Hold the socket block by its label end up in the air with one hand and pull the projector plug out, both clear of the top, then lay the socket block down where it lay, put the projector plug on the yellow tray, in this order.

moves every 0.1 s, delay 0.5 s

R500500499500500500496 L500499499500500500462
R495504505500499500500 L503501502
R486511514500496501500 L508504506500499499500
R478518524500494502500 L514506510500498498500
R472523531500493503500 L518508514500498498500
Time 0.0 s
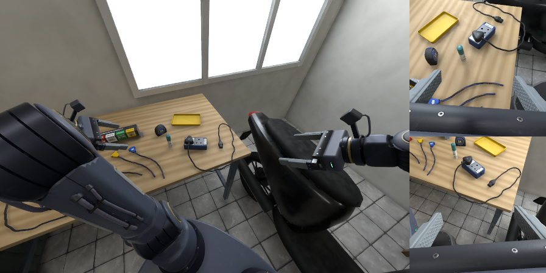C546 R568583321446564555566492574110e583532213 L421594345557567548556511418110e450529275

R470525534500492503500 L521510516500498498500
R470524534500492503500 L523511517500497497500
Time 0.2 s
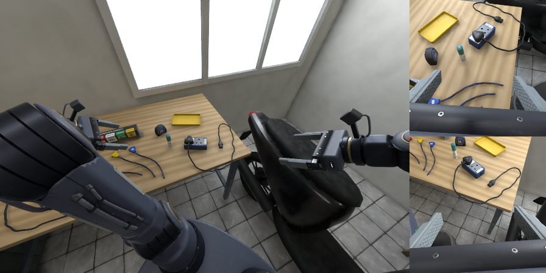C546 R568584322446564555566492575110e583532214 L422594345557567548556511418110e450529275

R470524533501492503500 L523511517501497497500
R468525533501491503500 L524511518501497497500
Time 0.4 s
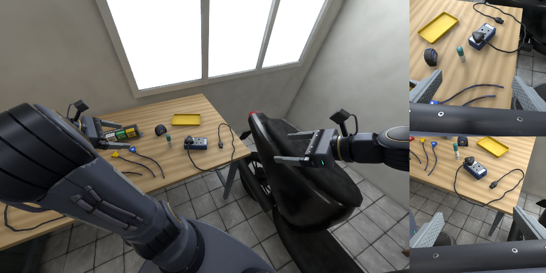C546 R563587327443563552562493578106e584532221 L425595347557566549558510419093e450529275

R470524533500492502500 L523511518500497498500
R469525534500492502500 L524511518500497498500
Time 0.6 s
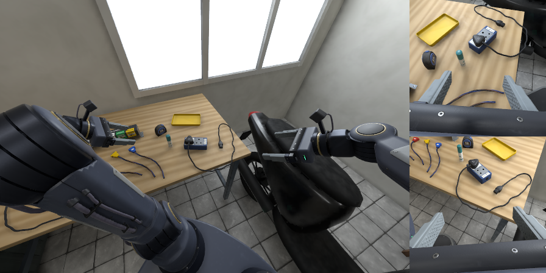C546 R556593334438562548558495582106e585532232 L429598351557565550559509420072e450529274

R470524533501492503500 L523511517500497497500
R469525533501492503500 L524511517501498497500
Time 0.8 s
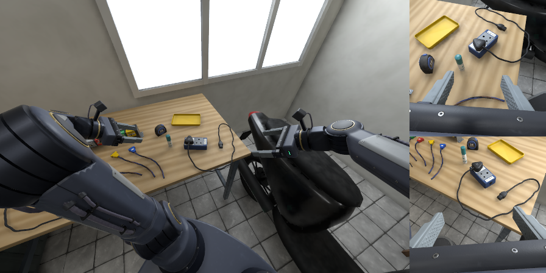C546 R548600343433560543551496586106e585534243 L436601356558563552561508421072e449529274

R470525533500492503500 L524511517501498497500
R469524533500492503500 L524510518500497497500
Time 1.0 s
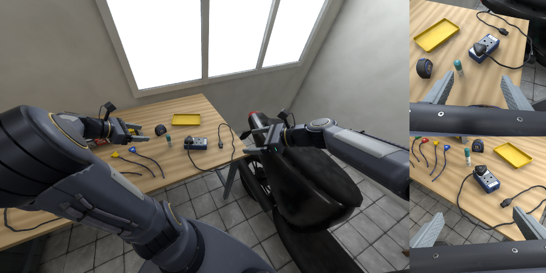C546 R542604349430560539546497588106e585538255 L440603359558563552563507423072e449530274

R469524533501492503500 L524511518500497497500
R470524533501492503500 L523510517501497498500
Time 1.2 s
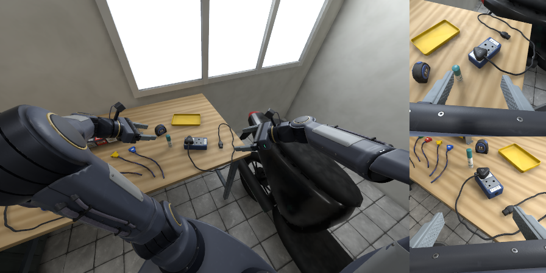C546 R534612359426558533539498592106e584543265 L446606364558561554565505424072e448530275

R471525532501492502500 L521510516501497498500
R471527530501492502500 L521509514500498497500
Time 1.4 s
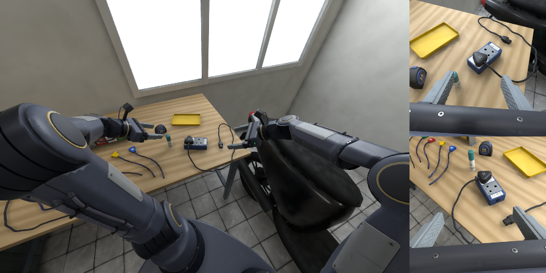C546 R529616364423557530535499594106e582549276 L450608367558560555566505425072e446530277

R474530526500494502500 L518508513500498498500
R478531520500496502500 L516506511501498499500
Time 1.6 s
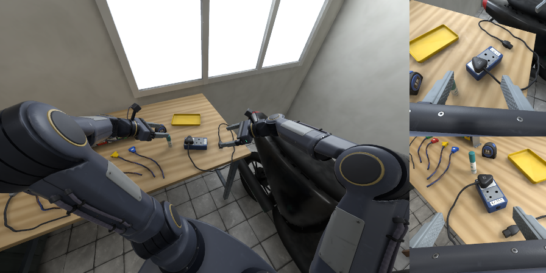C546 R522621372420555524529499596106e579558286 L455611372559559556568503426072e445531280

R484528512 L513505508501498499500
R490523505501499501500 L510504506500499498500
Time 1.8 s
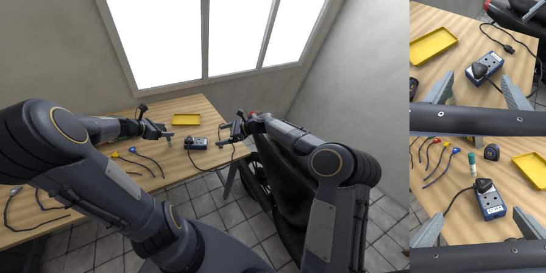C546 R515627379418554519523499597106e574568295 L460613376558558557569502428072e443532282

R495513501 L507502504
R498506499
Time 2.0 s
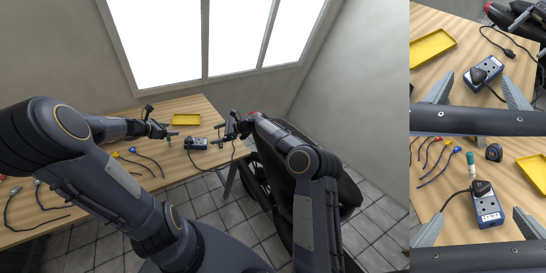C546 R508636386416553514516500599106e569580302 L465616379558557558571501429072e442532285

hold
hold
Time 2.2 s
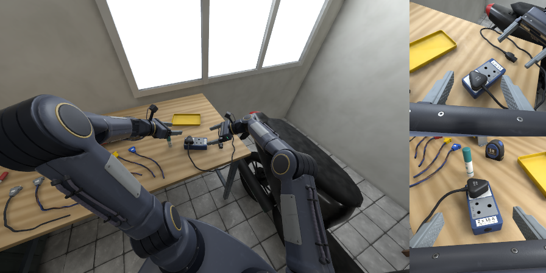C546 R505641388416552513515500599106e565588305 L467617381558556559571500430072e442533287

hold
hold
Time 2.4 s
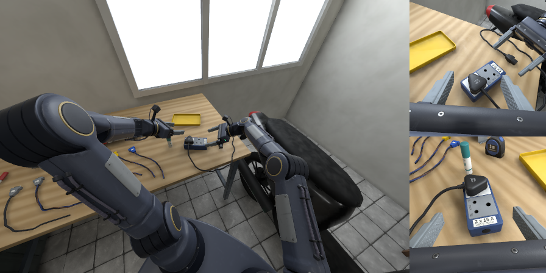C546 R504645389415551513515500599106e564592306 L469618382559555559571499430072e441534289

hold
R501498498 L501498498
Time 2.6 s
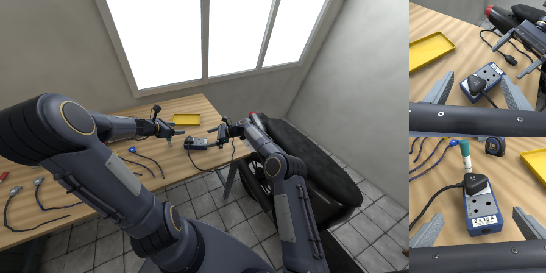C546 R504645389415551513515500599106e564592306 L469618382559555559571499430072e441534289

hold
R501498498
L500499498
hold
R499500499
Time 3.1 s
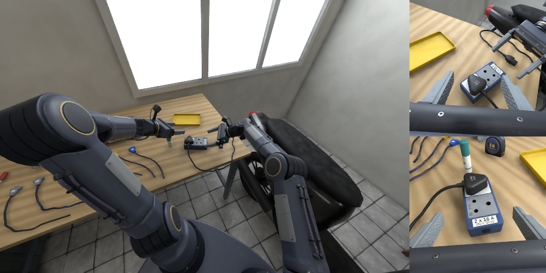C546 R504645388415551513515500599106e564591306 L469618382559555559571499430072e441533289

R494506500
R488513501
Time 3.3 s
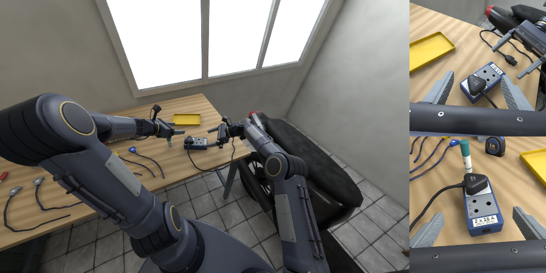C546 R504644388415551513515500599106e564591306 L469618382559555559571499430072e441533289

R481520502499499500500
R476523502
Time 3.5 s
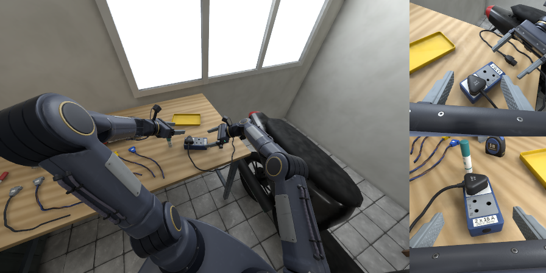C546 R504644388415551513515500599106e564591306 L469618382559555559571499430072e441533288

R477523502
R481519502
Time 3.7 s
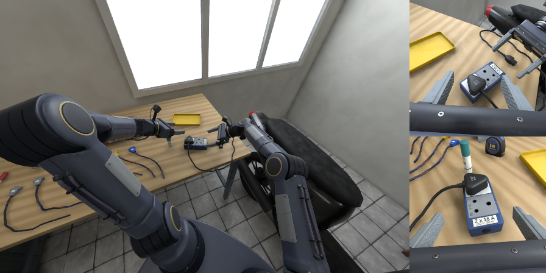C546 R504645389415551513515500599106e563592306 L469618382559555559571499430072e441533288

R485515501
R490510500
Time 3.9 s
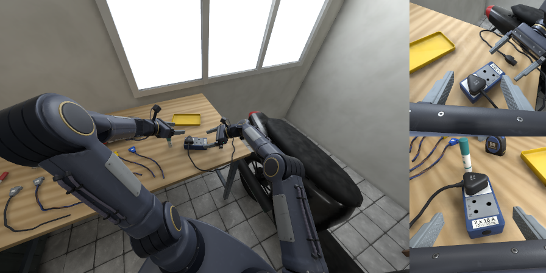C546 R499650389415552512514500599106e560597308 L469618382559555559571499430072e441533288

R495505499
hold
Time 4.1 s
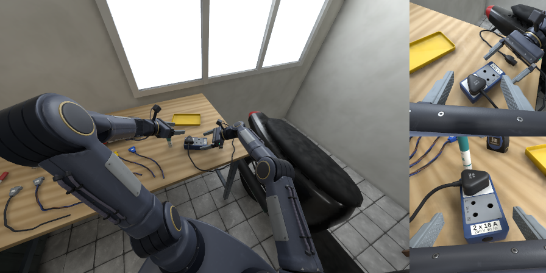C546 R494655390415552511514501599106e556603309 L469618382559555559571499430072e441533288

hold
R501499498501500500460
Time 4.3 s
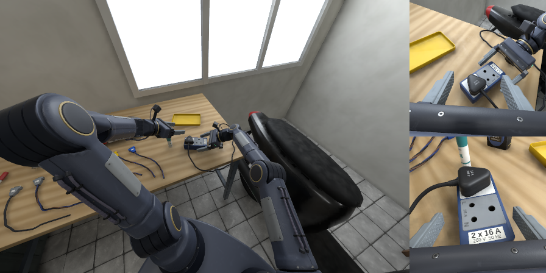C546 R490659391415552511514501599106e553609309 L469618382559555559571499430072e441533288

R501499499501500500460
R500498499500500500460
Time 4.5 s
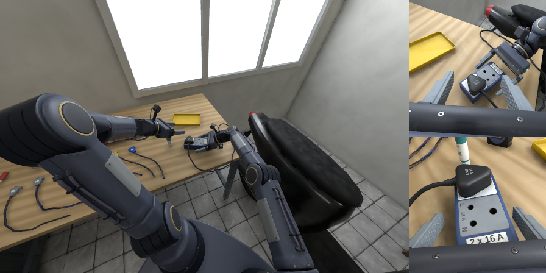C546 R489660391415552511514501599106e552611309 L469618382559555559571499430072e441533288

R500499498500500500460
R500499498500500500460
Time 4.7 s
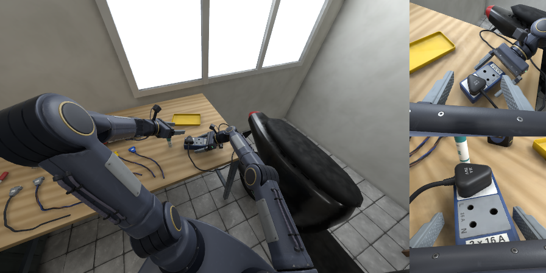C546 R489660391415552512514501599106e552611309 L469618382559555559571499430072e441533288

R501499498500500500460
R500499499500500500490
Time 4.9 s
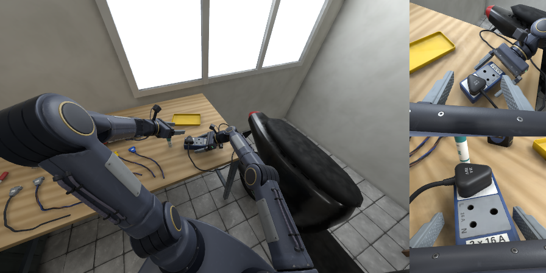C546 R489660391415552512514500599106e552610309 L469618382559555559571499430072e441533288

R500499499500500500490
R500499498500500500490
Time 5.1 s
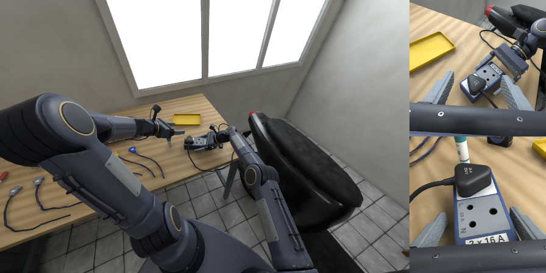C546 R489660391415552512514500599082e552610309 L469618382559555559571499430072e441533288

hold
hold
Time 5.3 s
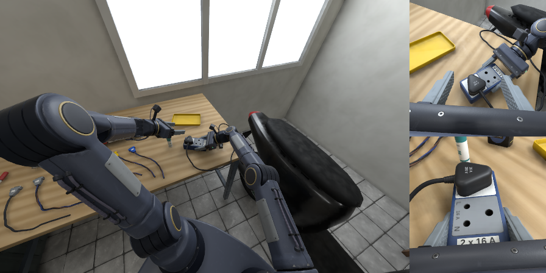C546 R489660391415552512514500599070e552611309 L469618382559555559571499430072e441533288

hold
hold
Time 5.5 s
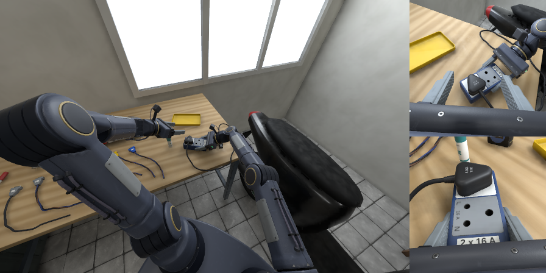C546 R489660391415552512514501599070e551611309 L469618382559555559571499430072e441533288

hold
hold
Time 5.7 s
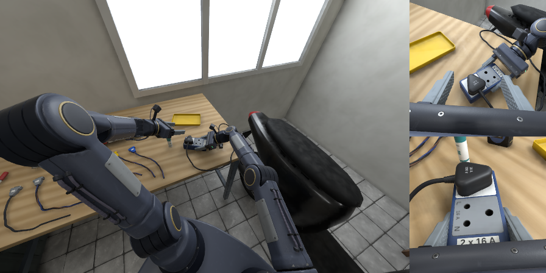C546 R489660391415552512514500599070e552611309 L469618382559555559571499430072e441533288

hold
hold
R500499497
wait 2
R501497498
R501490498500501500500
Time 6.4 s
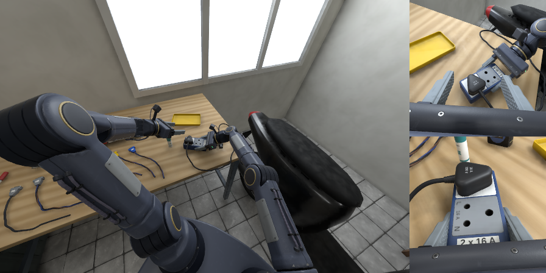C546 R489660391415552512514501599070e552611309 L469618382559555559571499430072e441533288

R500480499
R499467498501502500500
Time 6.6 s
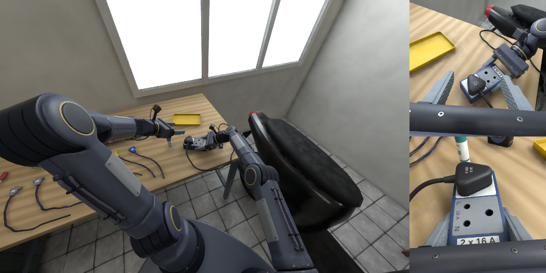C546 R489660391415552512514501599070e552610309 L469618382559555559571499430072e441533288

R499461497500504501500
R498459497500506501500
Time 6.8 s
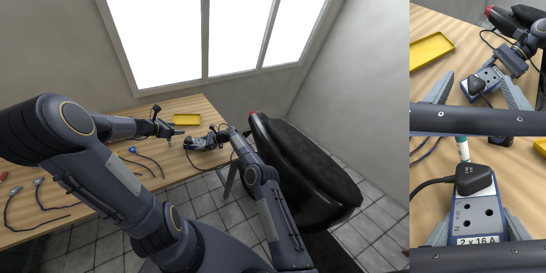C546 R489660390415552511514501599070e552610309 L469618382559555559571499430072e441533288

R498465497500507501500
R498471497500506501500
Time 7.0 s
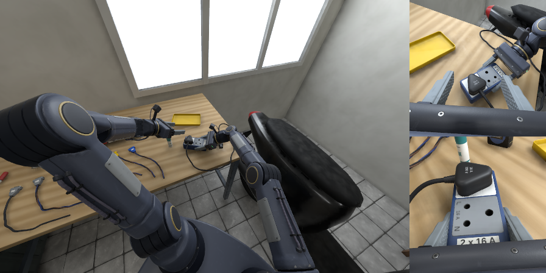C546 R489657391415552512515501599070e553606309 L469618382559555559571499430072e441533288

R499478497500504501500
R500487498500503500500
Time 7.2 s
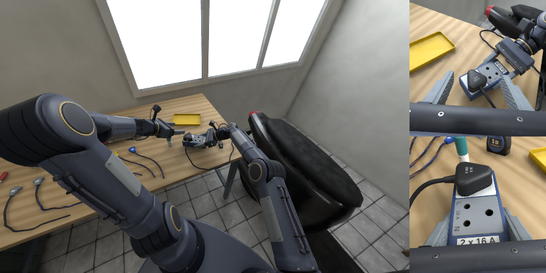C546 R488647390416552516519501598070e554597308 L469618382559555559571499430072e441533288

hold
R500499499500500501500
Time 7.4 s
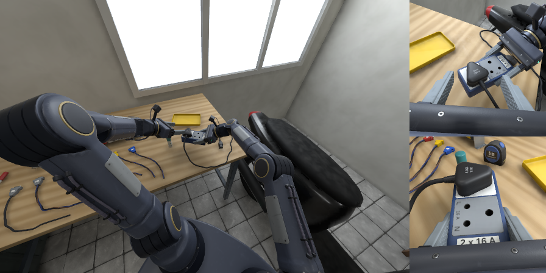C546 R488641390417551520523500597070e556588306 L469618382559555559571499430072e441533288

hold
hold
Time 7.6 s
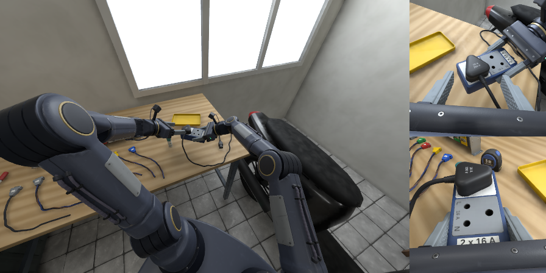C546 R487637390417551522526501597070e556583304 L469618382559555559571499430072e441533288

R501498498
hold
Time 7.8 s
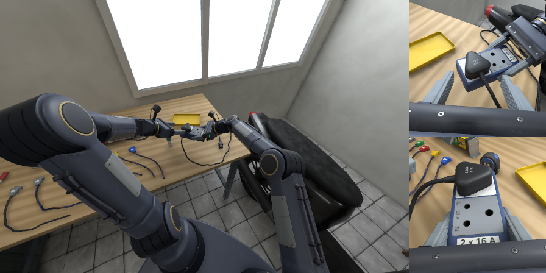C546 R487636389418552523527501596070e556582304 L469618382559555559571499430072e441533288

L504502502501499500500
L509508507
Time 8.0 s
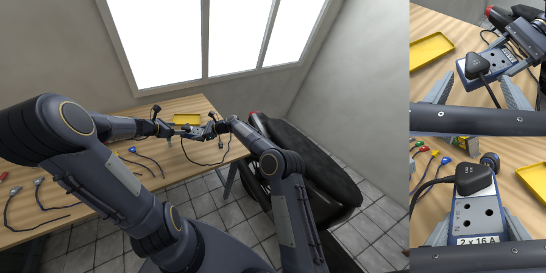C546 R487636390417551523527501596070e556583304 L469618382559555559571499430072e441533288

L514513513501499500500
L517515516
L517514515
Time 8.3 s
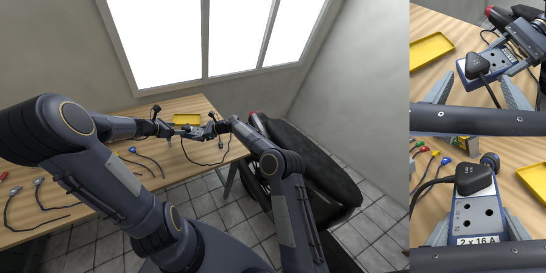C546 R487636390417551523527501596070e557582304 L469618382559555559571499430072e441533288

L513511512
L508506507
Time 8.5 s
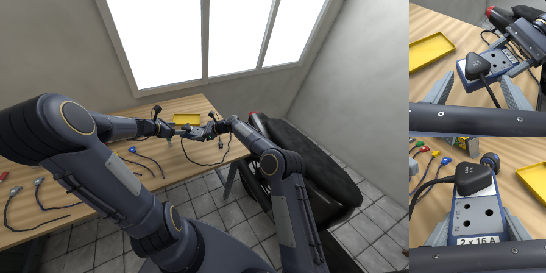C546 R487636390417551523527501596070e557582304 L470619384558555560572500431072e441534291

L504502502
hold
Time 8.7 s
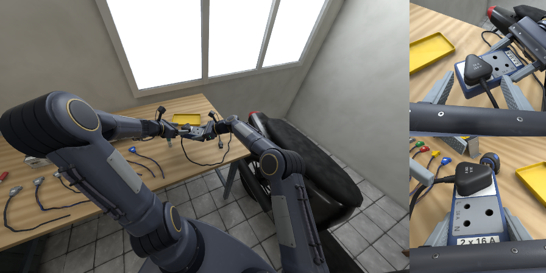C546 R487636390417551523527501596070e557582304 L475624389558555560572500431072e440536296

hold
L500499499501500500460
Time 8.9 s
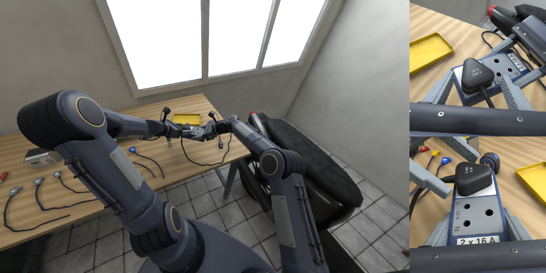C546 R487636389417551523527501596070e557582304 L477626391558555561572500431072e439538300

L500499499501500500460
L501499498500500500460
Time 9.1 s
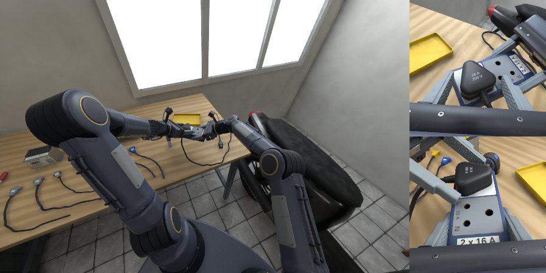C546 R487636389417551523527501596070e557582304 L478627392558555561572500431072e439538301

hold
L501499499500500500460
L500499499500500500460
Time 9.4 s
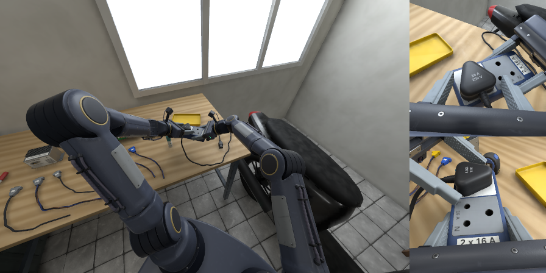C546 R487636390417551523527501596070e557582304 L478627392558554561572500431072e439538301

L500499499500499500490
L500499499500499500490
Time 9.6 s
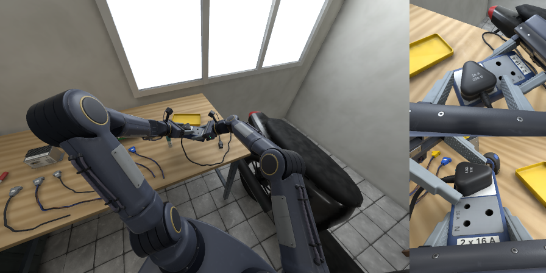C546 R487636390417551523527501596070e557582304 L478627392558554561572500431070e439538301

L500499499500500500490
hold
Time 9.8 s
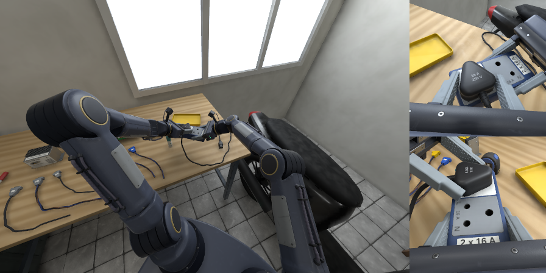C546 R487636390417551523527501596070e557582304 L478627392558554561572500431051e439538301

hold
hold
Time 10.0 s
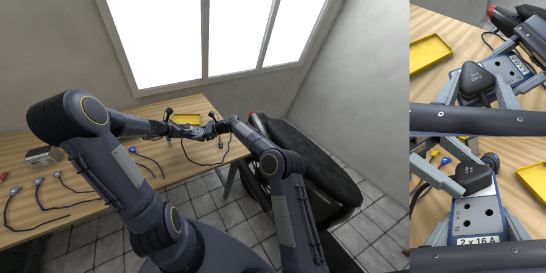C546 R487636390417551523527501596070e557583304 L478627392558554561573500431050e439538301

hold
hold
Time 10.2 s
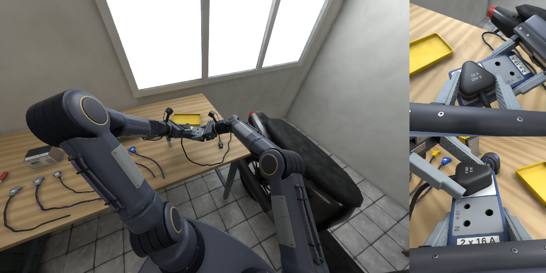C546 R487636390417551523527501596070e556583304 L478627392558554561573500431050e439538301

L500496498503500501500
L501491497507500503500
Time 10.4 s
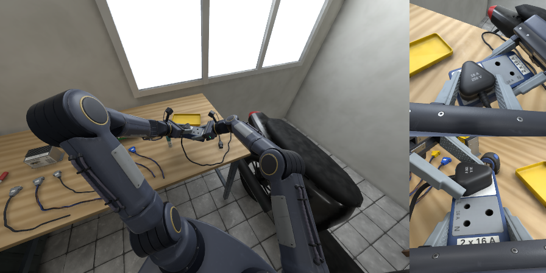C546 R487636390417551523527501596070e556582304 L478627392558554561572500431050e439538301

L502486497505500503500
L503483499496501503500
L502487499496501502500
L502495497507501501500
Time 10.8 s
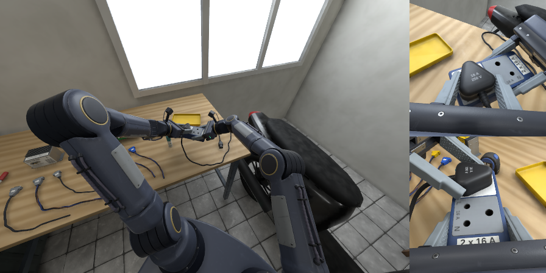C546 R487635390417550523527500596070e557582304 L478626391557553562573502431050e439538301

L501496496508501500500
L501491498496500500500
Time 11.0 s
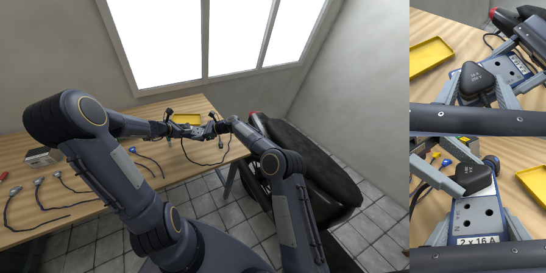C546 R487634389416549523526500596070e558582304 L478625391556554563573505432050e439537299

L502489499
L502493497506501500500
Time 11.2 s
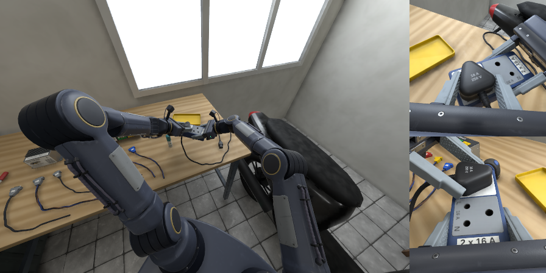C546 R487633390415547523527501596070e558582304 L478623392555558560572503431050e440537298

L501494496508501500500
L501491498497501500500
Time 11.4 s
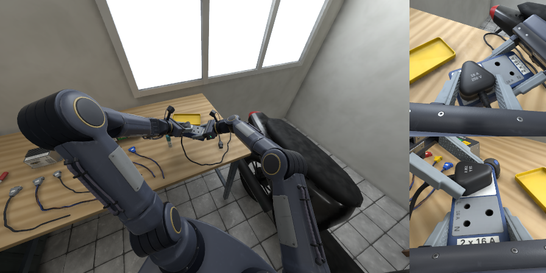C546 R487634389415548523526500596070e558582304 L478624391555554564573507432050e440537298

L502490499
L502494497506501500500
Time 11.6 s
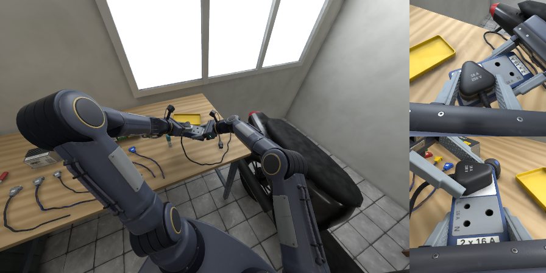C546 R487633389415547523527501596070e558582304 L478623392554558561573504431050e440536297

L501494496507501500500
L501490498496500500500
